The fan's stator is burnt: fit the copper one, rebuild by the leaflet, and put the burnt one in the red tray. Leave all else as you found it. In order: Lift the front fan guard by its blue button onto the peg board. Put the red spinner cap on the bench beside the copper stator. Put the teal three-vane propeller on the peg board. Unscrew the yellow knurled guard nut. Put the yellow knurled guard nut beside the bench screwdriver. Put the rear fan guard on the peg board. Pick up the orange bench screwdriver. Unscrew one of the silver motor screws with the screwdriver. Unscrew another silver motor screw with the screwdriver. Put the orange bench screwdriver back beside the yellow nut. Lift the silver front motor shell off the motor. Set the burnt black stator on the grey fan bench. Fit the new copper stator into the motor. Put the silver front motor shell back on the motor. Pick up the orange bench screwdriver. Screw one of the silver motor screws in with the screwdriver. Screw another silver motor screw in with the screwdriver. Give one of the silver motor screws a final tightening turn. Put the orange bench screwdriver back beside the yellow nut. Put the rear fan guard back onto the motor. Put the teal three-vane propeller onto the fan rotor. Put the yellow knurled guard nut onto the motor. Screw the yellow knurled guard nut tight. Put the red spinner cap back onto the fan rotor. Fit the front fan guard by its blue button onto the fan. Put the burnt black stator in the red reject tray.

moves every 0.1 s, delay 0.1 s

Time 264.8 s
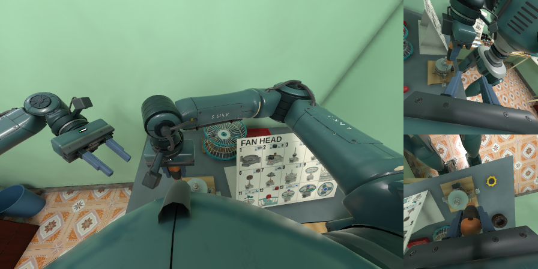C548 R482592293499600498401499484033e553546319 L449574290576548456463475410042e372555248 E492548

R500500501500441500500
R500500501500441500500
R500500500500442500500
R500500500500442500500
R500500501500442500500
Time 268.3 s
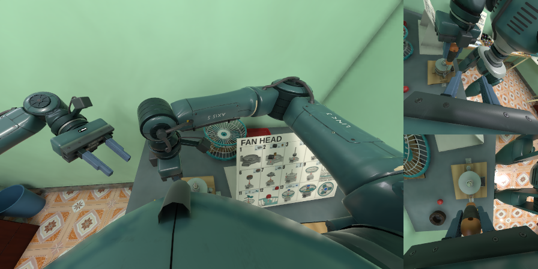C548 R482593293503600500510500401033e551544319 L449574290576548456463475410042e372555248 E492548

R500503499499560501500
R500503499499560501500
R499503499500559501500
R499503499500560501500
R499503499500561501500
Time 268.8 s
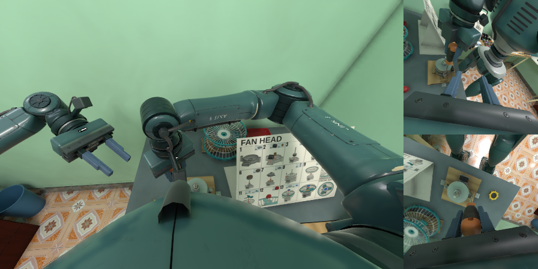C548 R482593293500600498410499457033e552548319 L449574290576548456463475410042e372555248 E492548

R499503500500560501500
R499503500499556501500
R500503501499536500500
R500503500500513500500
hold
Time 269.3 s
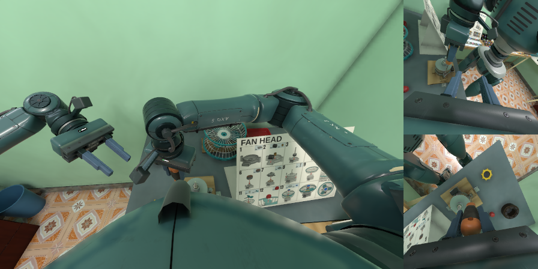C548 R482593293498600498405499531033e553550318 L449574290576548456463475410042e372555248 E492548

hold
R500499500
R500496500
R500495500
R500497500500496500500
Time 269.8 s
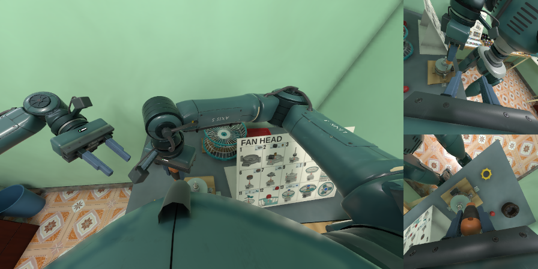C548 R482592293498600498405499531033e553550318 L449574290576548456463475410042e372555248 E492548

R500500500500475500500
R500500501500453500500
R500500501500444500500
R501500500500442500500
R501500500500441500500
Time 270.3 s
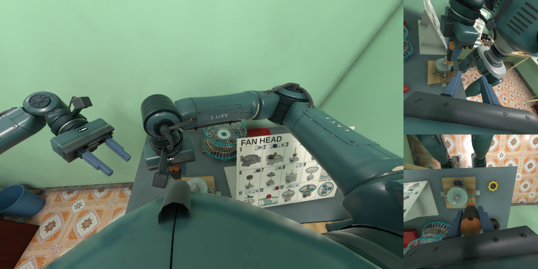C548 R482592293500600497412499452033e552547319 L449574290576548456463475410042e372555248 E492548

R500500501500442500500
R500500501500442500500e497497500
R500500501501441500500
R500500501501441500500
R499500500500441499500
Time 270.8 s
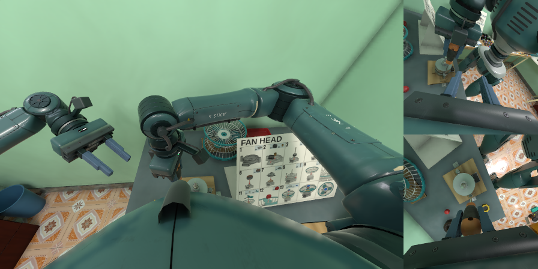C548 R482592293502600500505500400033e551545319 L449574290576548456463475410042e372555248 E492548

R499500500500442499500
R499499501500442500500
R500499501500442500500
R500500500500441500500
R499500499500441500500
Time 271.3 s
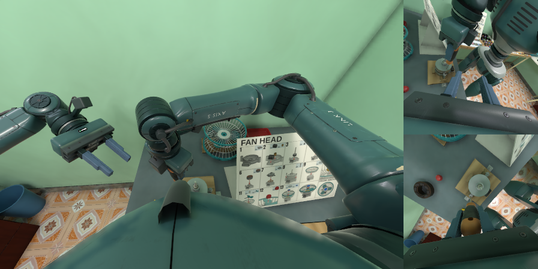C548 R481592293502600502592500461033e551542319 L449574290576548456463475410042e372555248 E492548

R499500500500441499500
R499500500500442499500
R499500500500441500500
R500500500500441500500
R500500499500442500500
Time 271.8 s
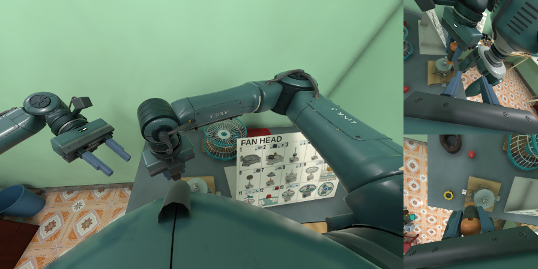C548 R481592293499600503582499557033e552540319 L449574290576548456463475410042e372555248 E492548

R499500499500441500500e502501500
R500500499501445499500
R500503499500466499500
R500505499500493500500
R500504500500523501500
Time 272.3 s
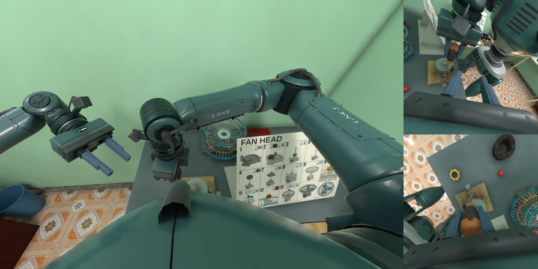C548 R481592293498600501511499599033e553540319 L449574290576548456463475410042e372555248 E492548

R500504501500547501500
R500503501499558500500
R500503501499560500500
R501503500500560500500
R501503500500559501500
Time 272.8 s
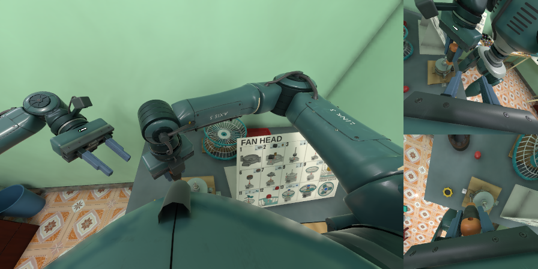C548 R481593293499600503585499552033e551541319 L449574290576548456463475410042e372555248 E492548

R501503500499560501500
R501503500499560501500
R501503499499560500500
R501503499499560500500
R501503499499561501500
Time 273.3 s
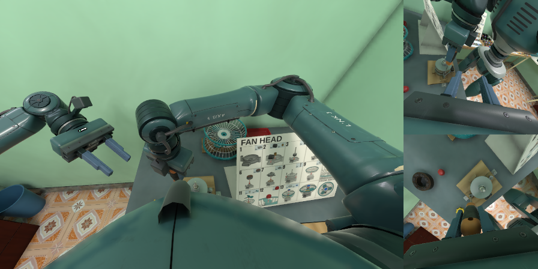C548 R481593294503600502578499437033e550544319 L449574290576548456463475410042e372555248 E492548

R501503499499560501500e501513498
R501503499499560501500
R500503499499560501500
R500503499499560501500
R500503499499559501500
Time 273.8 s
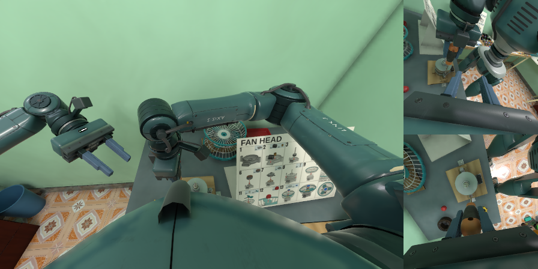C548 R482593293503600499488500401033e551548319 L449574290576548456463475410042e372555248 E492548

R500503499499560501500e505495501
R499503499500559501500
R499503499500559500500
R499503499500560501500
R500503500500560501500e503505499
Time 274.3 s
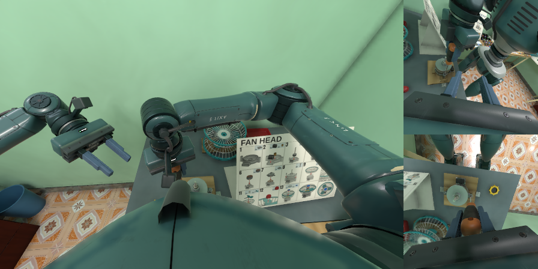C548 R482593293500600498405500468033e552548319 L449574290576548456463475410042e372555248 E492548

R499503500500556501500
R499503500500535500500
R500503500500512500500
hold
hold
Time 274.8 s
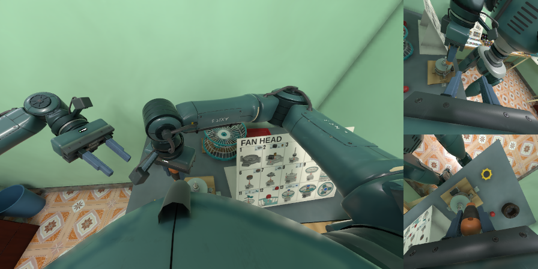C548 R482593293498600498405499531033e553550318 L449574290576548456463475410042e372555248 E492548

R500499501
R500496501
R500495500
R500497499500496500500
R500499500500475500500
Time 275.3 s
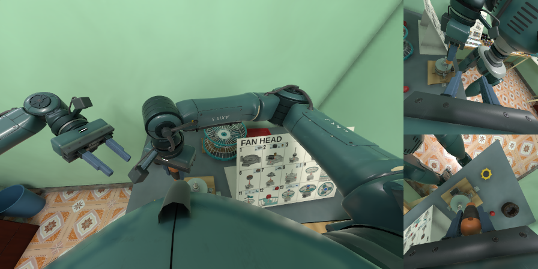C548 R482592293498600498405499531033e553549318 L449574290576548456463475410042e372555248 E492548

R500500501500453500500
R500500501500444500500
R501500500500442500500
R501500500500441500500
R500500501500442499500
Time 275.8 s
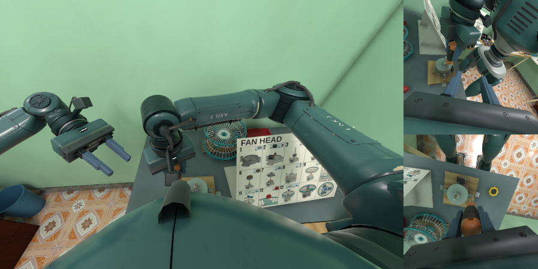C548 R482592293501600497425499434033e552546319 L449574290576548456463475410042e372555248 E492548

R500500501500442499500
R500500501500442500500
R500500501500441500500
R500500500500441500500
R499500500500441500500
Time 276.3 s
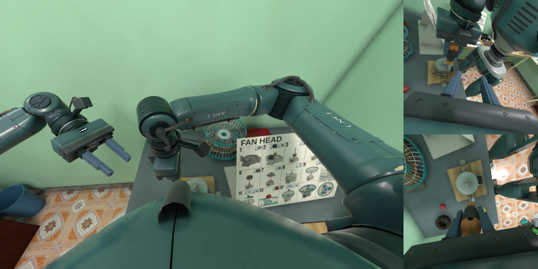C548 R482592293503600500516499401033e551544319 L449574290576548456463475410042e372555248 E492548

R499500501500442500500
R499500500500442500500
R499500500500441500500
R499499500500441500500
R499499500500441500500
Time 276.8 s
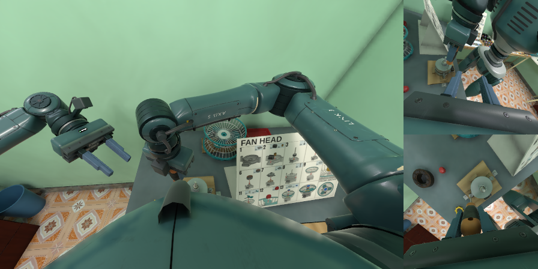C548 R481592293501600502596499472033e551541319 L449574290576548456463475410042e372555248 E492548

R500500500500442499500
R500500500501442499500
R499500499500442500500
R499500499500442500500
R500500500500441500500
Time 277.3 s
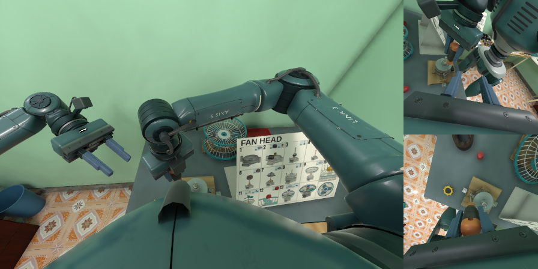C548 R481592293498600503568499573033e552539319 L449574290576548456463475410042e372555248 E492548

R500500499500444500500
R500500499500466500500
hold
R500500500500498500500
hold
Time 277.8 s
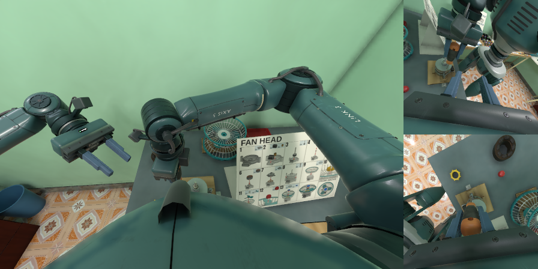C548 R481592293497600501510499599033e553539320 L449574290576548456463475410042e372555248 E492548

hold
R500503500
R500506500500502500500
R500505500500514500500
R500504500500526500500
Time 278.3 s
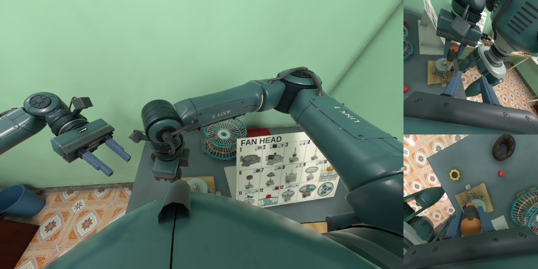C548 R481593293497600502519499598033e553539320 L449574290576548456463475410042e372555248 E492548

R500504500500531500500
R500503500500532500500e499506500
R500503501500533500500
R501503501499533500500
R501503500499533500500
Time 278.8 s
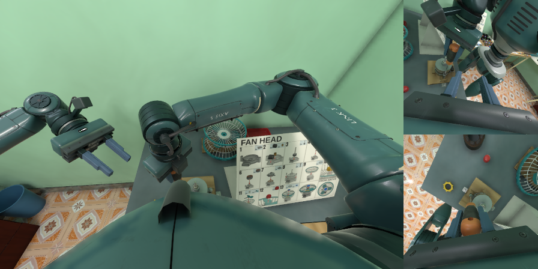C548 R481593293499600503567499574033e552540320 L449574290576548456463475410042e372555248 E492548

R501503500500533500500
R501503500500533500500
R501503500499533500500
R501503500499532500500
R501503500499533500500
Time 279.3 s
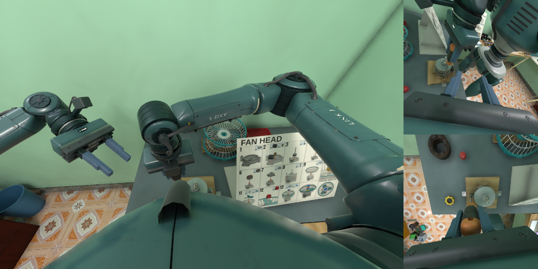C548 R481593293500600504599499516033e551542319 L449574290576548456463475410042e372555248 E492548

R501503500499533500500
R500503499500533500500
R500503499500533500500
R501503500499532500500
R501503500499532500500
